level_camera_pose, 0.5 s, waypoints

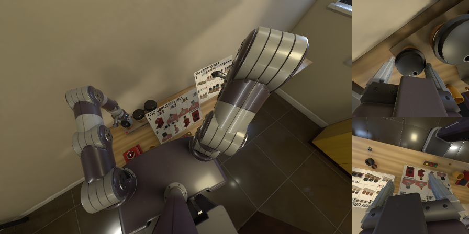R 249 535 374, 0 100 0, -56 0 -83, 94. L -388 823 380, 0 100 0, 99 0 -15, 83. Base. Camera 934, 0 89 45, 100 0 0
R562634344500600500444500417094 L403706345500600500599500485083 B500500500

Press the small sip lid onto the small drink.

R562634343500600500444500417094 L403702345500600501599501485083
